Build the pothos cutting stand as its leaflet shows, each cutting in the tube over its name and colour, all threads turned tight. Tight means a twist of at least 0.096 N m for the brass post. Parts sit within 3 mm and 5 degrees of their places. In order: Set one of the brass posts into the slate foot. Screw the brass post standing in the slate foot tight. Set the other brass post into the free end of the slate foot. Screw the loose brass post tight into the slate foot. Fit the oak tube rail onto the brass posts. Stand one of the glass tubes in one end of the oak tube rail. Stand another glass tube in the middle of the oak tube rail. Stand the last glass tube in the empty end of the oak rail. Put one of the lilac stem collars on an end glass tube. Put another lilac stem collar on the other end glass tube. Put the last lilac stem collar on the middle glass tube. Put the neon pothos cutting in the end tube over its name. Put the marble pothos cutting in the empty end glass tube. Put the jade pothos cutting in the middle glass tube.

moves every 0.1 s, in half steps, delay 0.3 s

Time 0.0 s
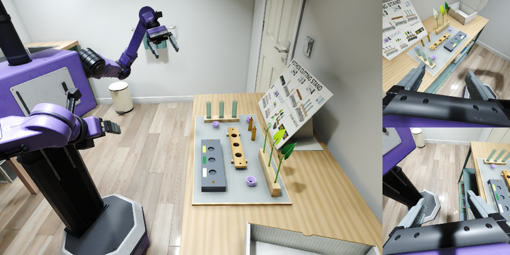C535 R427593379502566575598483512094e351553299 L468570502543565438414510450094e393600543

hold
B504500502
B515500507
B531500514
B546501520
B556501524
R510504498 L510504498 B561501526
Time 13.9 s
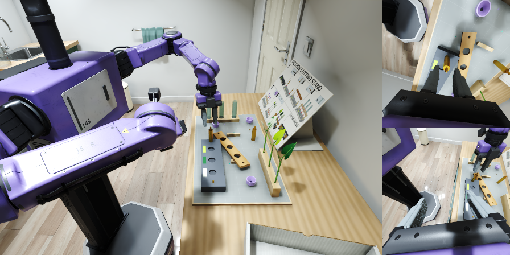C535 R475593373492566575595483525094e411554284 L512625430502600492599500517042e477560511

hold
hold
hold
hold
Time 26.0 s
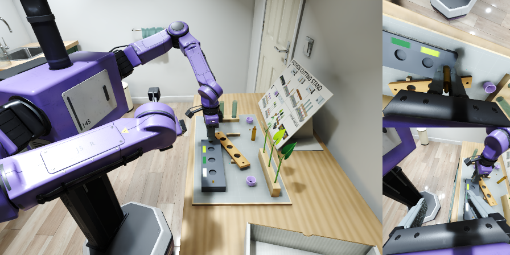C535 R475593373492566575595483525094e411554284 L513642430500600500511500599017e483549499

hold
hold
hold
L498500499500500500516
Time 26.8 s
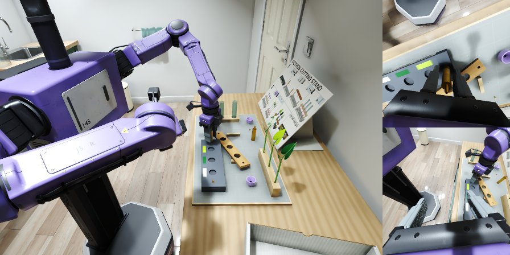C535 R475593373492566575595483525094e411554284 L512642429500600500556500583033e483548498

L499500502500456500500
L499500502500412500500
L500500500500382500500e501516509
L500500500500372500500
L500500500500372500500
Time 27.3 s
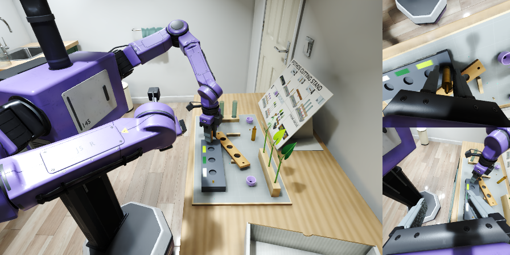C535 R475593373492566575595483525094e411554284 L512642429500600500543500590033e483549498

L500500500498370499500
L500500500498370499500
L500500500500370500500
L500500500500372500500
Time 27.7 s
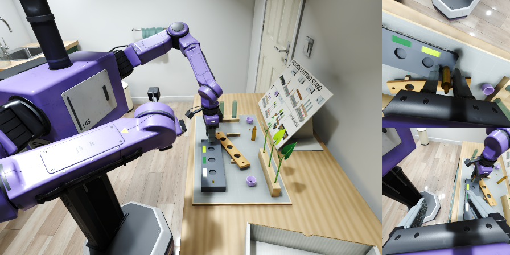C535 R475593373492566575595483525094e411554284 L512642429500600500467500594033e483551500

L500500500500372500500
L500500500500372500500
L500498500500370500500
L500500500500370500500
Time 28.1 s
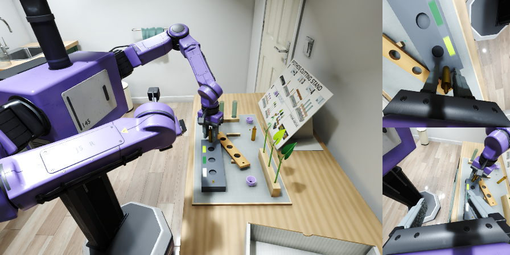C535 R475593373492566575595483525094e411554284 L512642429500600500409500542033e483553500

L500500500500370500500
L500500500500372500500
L500500500500372500500
L500500500500372500500e498518510
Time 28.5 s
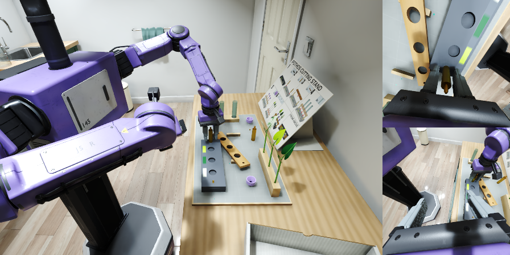C535 R475593373492566575595483525094e411554284 L512642429500600500404500473033e483554501

L500500500500372500500
L499500502500370500500
L500500500500370500500
L498500499500370500500
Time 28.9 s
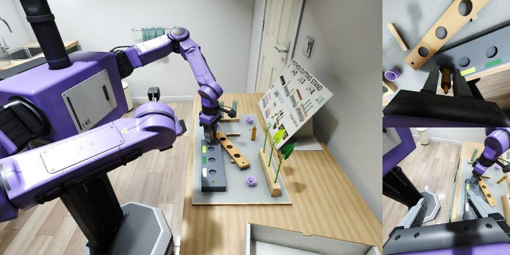C535 R475593373492566575595483525094e411554284 L513642429500600500461500408033e483558502

L498500499500372500500
L500500500500372500500
L500500500500378500500
L500500500500416500500
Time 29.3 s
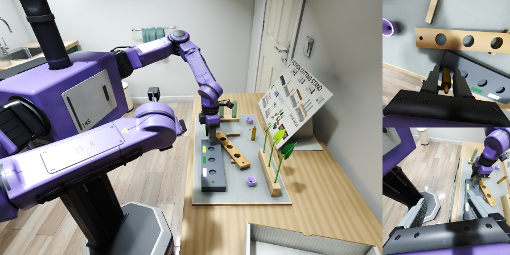C535 R475593373492566575595483525094e411554284 L512642429500600500540500408033e483560503

L498500499500458500500
L500500500
hold
hold
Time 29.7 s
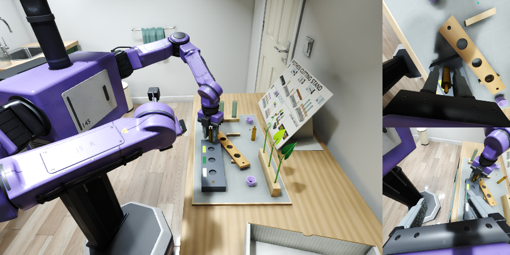C535 R475593373492566575595483525094e411554284 L512642429500600499586500449033e483561504

L500500500500502500467
hold
hold
hold
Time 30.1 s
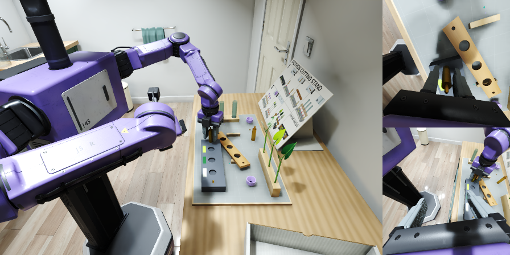C535 R475593373492566575595483525094e411554284 L512642429500600500588500453028e483562504

L500500500500524500500
L500500500500566500500
L500500500500604500500
L500500500500624500500
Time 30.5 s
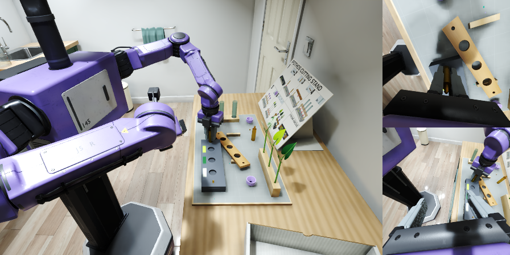C535 R475593373492566575595483525094e411554284 L513642429500600500588500452017e483562504

L500500500500628500500
L500500500501628498500
L500500500501628498500e501494498
L500500500500630500500
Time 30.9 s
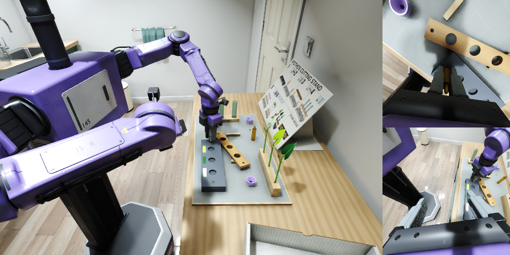C535 R475593373492566575595483525094e411554284 L512642429500600500535500406017e483559503

L500500500500630500500
L500500500500630500500
L500500500500628500500
L500500500500628500500
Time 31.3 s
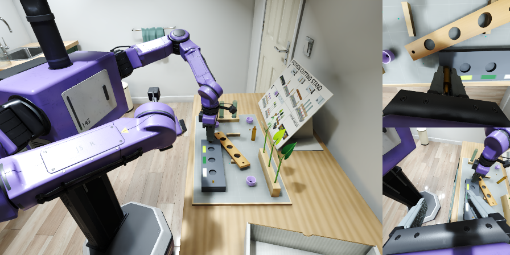C535 R475593374492566575595483525094e411553284 L512642430500600500457500410017e483558502

L500500500498628499500
L498500499498630499500
L498500499500630500500
L498500499500630500500
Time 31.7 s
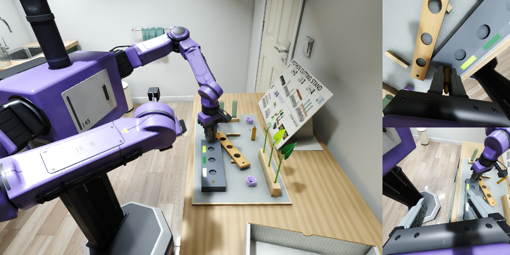C535 R475593373492566575595483525094e411553284 L512642430500600500405500468017e483555501

L498500499500628500500
L498500499500628500500
L498500499500628500500
L498500499500630500500
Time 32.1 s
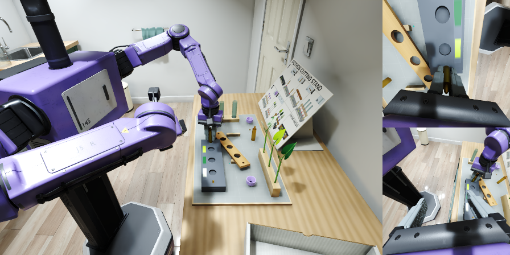C535 R475593374492566575595483525094e411553284 L513642430500600500407500537017e483553500

L498500499500630500500
L498500499500630500500
L498500499500628500500
L498500499500628500500e501500498
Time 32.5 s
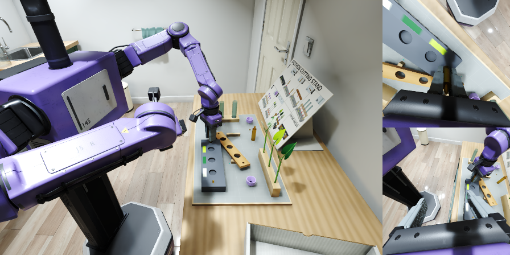C535 R475593373492566575595483525094e411553284 L513642430500600500472500596017e483550499

L498500499500606500500
L498500499500564500500
hold
hold
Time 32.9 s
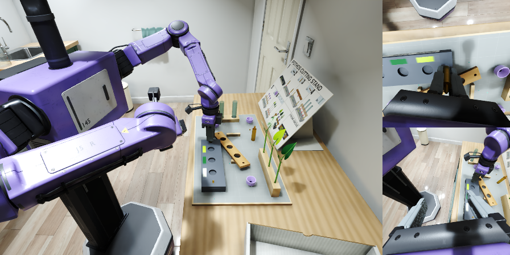C535 R475593373492566575595483525094e411553284 L513642429500600500546500589017e483549499

hold
L498500499500498500516
hold
hold
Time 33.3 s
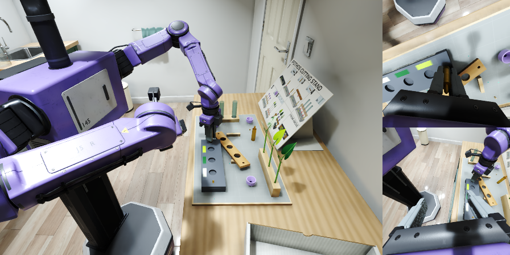C535 R475593373492566575595483525094e411553284 L513642429500600500556500583017e483549498

hold
L502500501500492500500
L502500501500456500500
L500500500500414500500
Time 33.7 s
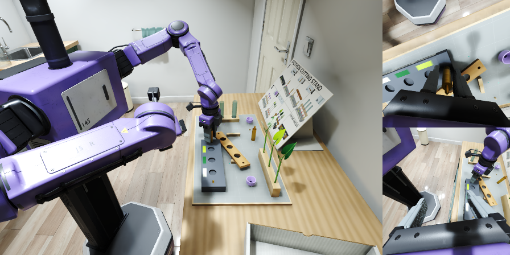C535 R475593373492566575595483525094e411553284 L512642429500600500555500583033e483549498

L500500500500382500500
L499500502500372500500
L499500502500370500500
L500500500498372499500
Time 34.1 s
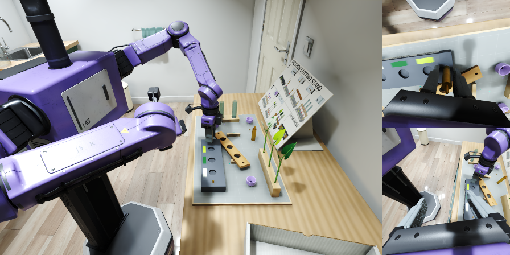C535 R475593373492566575595483525094e411553284 L512642429500600500526500597033e483550499

L500500500498372499500
L500500500500372500500
L498500499499370502500
L500500500500370500500
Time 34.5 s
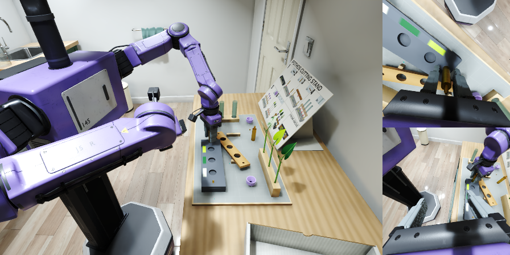C535 R475593373492566575595483525094e411553284 L513642430500600500441500580033e483552500

L500500500500370500500
L500500500500372500500
L500500500500372500500
L500500500500372500500
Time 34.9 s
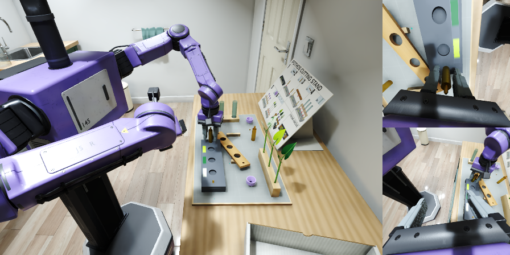C535 R475593373492566575595483525094e411553284 L512642429500600500403500523033e483553500

L500498500500370500500
L500500500500370500500e499518508
L500500500500370500500
L500500500501372498500
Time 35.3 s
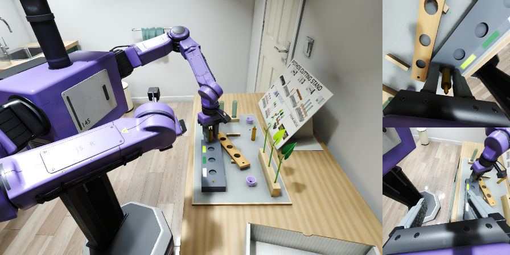C535 R475593373492566575595483525094e411553284 L513642429500600500416500446033e483555501

L500500500500372500500
L498500499500372500500
L500500500500370500500
L500500500500370500500
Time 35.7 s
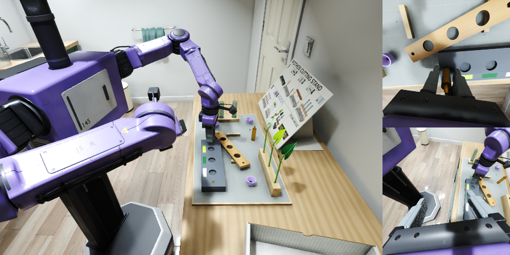C535 R475593373492566575595483525094e411553284 L512642430500600500490500400033e483558503

L500500500500370500500
L500500500500380500500
L500500500500416500500
hold
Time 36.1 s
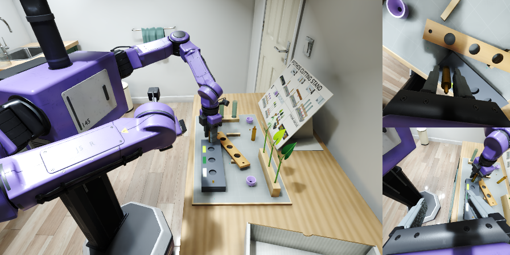C535 R475593373492566575595483525094e411553284 L513642429500600500565500424033e483560503

hold
hold
L500498500500500500467
hold
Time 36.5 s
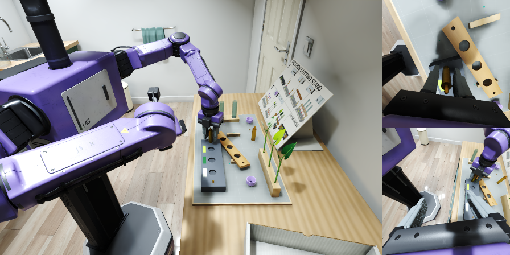C535 R475593373492566575595483525094e411553284 L513643429500600500588500453033e483561504

hold
hold
L498500499500508500500
L498500499500544500500
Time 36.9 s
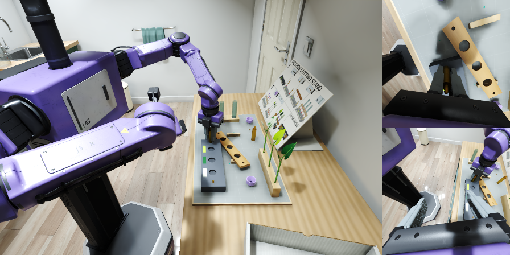C535 R475593373492566575595483525094e411553284 L513642429500600500588500453017e483561504

L498500499500588500500
L498500499500618500500
L500500500500626500500e501494498
L500500500500628500500
L500500500500628500500
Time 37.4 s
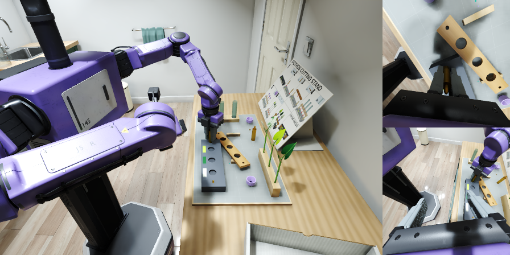C535 R475593374492566575595483525094e411553284 L513642429500600500575500434017e483561503

L500500500500628500500
L500500500500628500500
L500500500500628500500
L500500500500630500500
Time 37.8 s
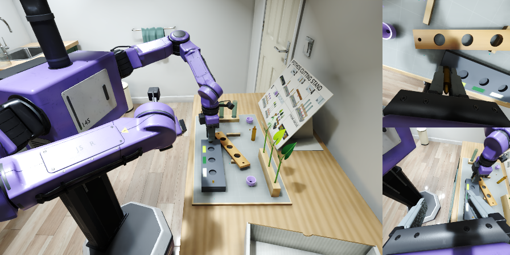C535 R475593374492566575595483525094e411553284 L512642429500600500496500400017e483558503

L500500500500628500500
L500500500500628500500
L500500500500628500500
L498500499500630500500
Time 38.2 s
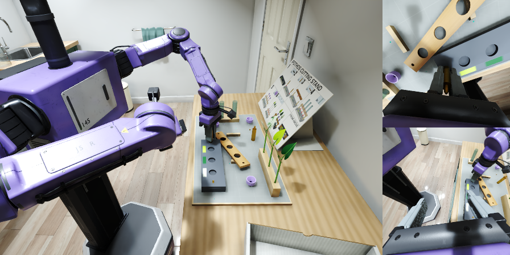C535 R475593373492566575595483525094e411553284 L512643430500600500425500433017e483556501

L498500499500630500500
L498500499500628500500
L498500499500628500500
L498500499500628500500
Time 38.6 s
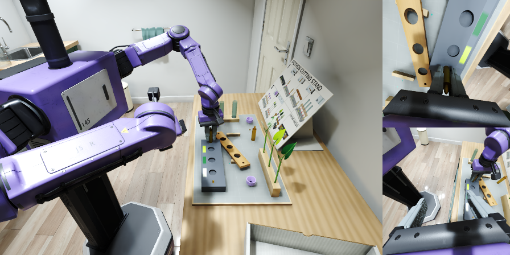C535 R475593373492566575595483525094e411553284 L512643430500600500400500507017e483553500

L498500499500628500500e498494499
L498500499500628500500
L498500499500630500500
L498500499500624500500
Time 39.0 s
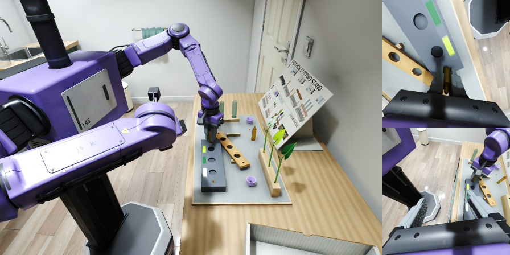C535 R475593373492566575595483525094e411553284 L513643430500600500435500576017e483551499

L500500500500586500500
L500500500500544500500
hold
hold
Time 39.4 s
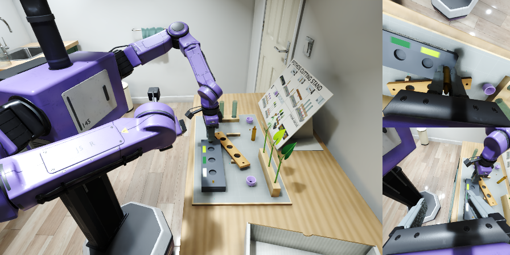C535 R475593374492566575595483525094e411554284 L512643430500600500506500600018e483550499

hold
L501500498500500500516
hold
hold
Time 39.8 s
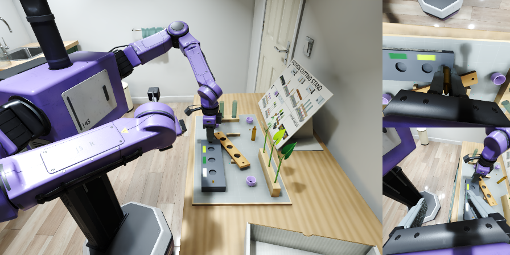C535 R475593373492566575595483525094e411554284 L512643430500600500517500599017e483550499

hold
R492498488 L499486502
R481496466 L499464502
R466494436 L504442502500492500500
R451494410 L506434500501478498500
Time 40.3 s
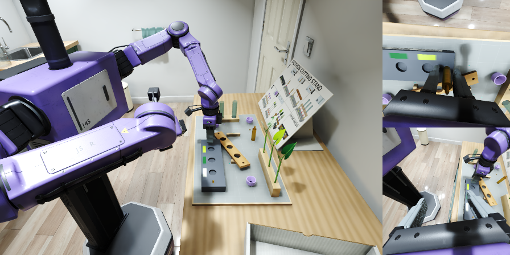C535 R475593373492566575595483525094e410554284 L512643429500600500517500599033e483550499

R441492391 L514444502501456498500
R437490385 L524464504502432496500
R438490383 L534482507500414496509
R439492386 L537492509500406494500
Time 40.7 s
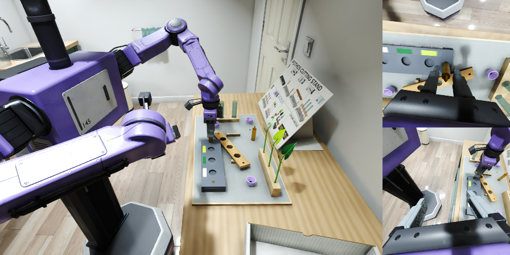C535 R470592364492566575595483525094e402555280 L513634430500600500512500599033e481547500

R440492384 L537498509498406495500
R438490383 L536500508498406495500
R438490383 L534500507498406495500
R439490386 L534500507498404495500
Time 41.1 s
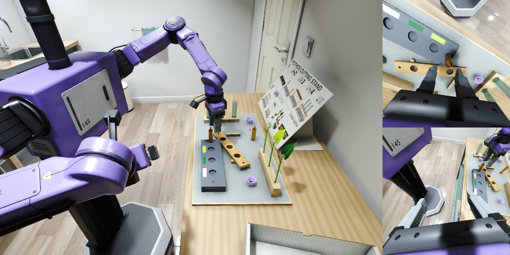C535 R457590341493565575595483525094e379562277 L519629431503600501458500591042e481546500

R445492397 L534500506496406494500
R455492416 L536500506496406494500
R469494444 L536500508494406493500
R484496470 L536500508493404495500
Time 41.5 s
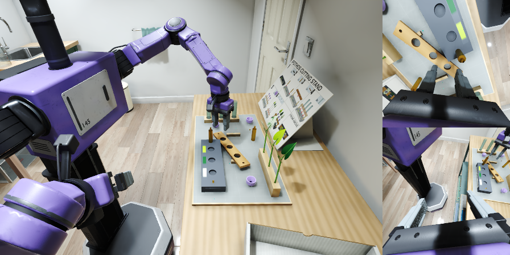C535 R448589323493566575595482525094e369566278 L524629432505600502419503558042e482546499

L534500507493404495500
L536500508493406495500e509516493
L534500507495406496500
L534500507493406497500
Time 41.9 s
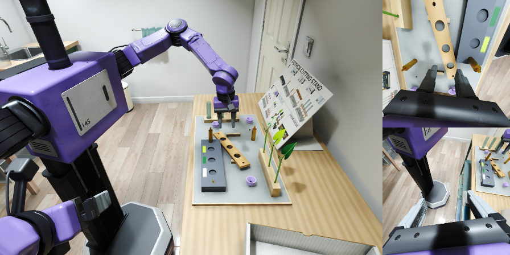C535 R441588311492565575595483525094e364569279 L531629433507600502400507503042e483548498

L532500507493406497500
L532500507493406497500
L532500507494404498500
L534500507493404497500
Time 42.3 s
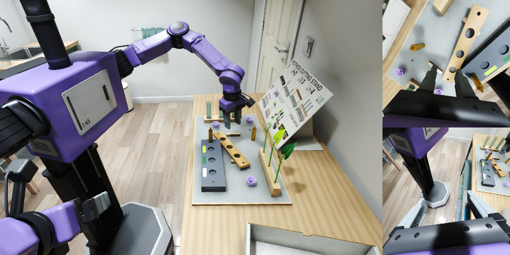C535 R441588311492566575595483525094e364569279 L537629434507600503416508446042e484550497

L534500507493404497500
L532500507493406497500
L532500507494406498500
L530502506494406500500
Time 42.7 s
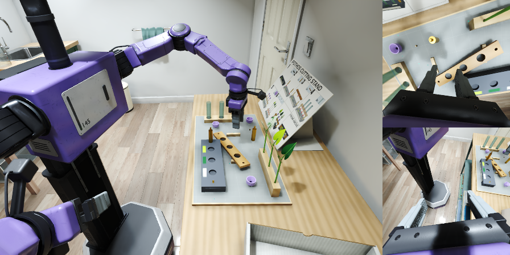C535 R441588311492566575595483525094e364569279 L544629436507600503468505405042e486552494

L530504506494406500500
L530504506494406500500
L530504506494406500500
L530504506496404500500
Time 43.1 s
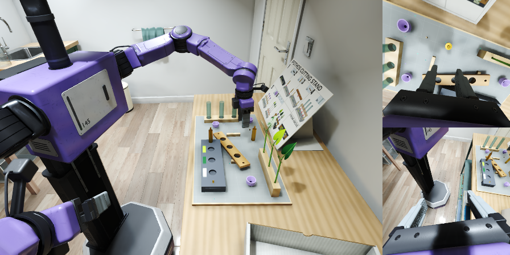C535 R441588311492566575595483525094e364569279 L549630437506600503519502402042e487554492

L528506505495404502500
L527510507495406502500
L528510505495406502500
L527512507497408503500
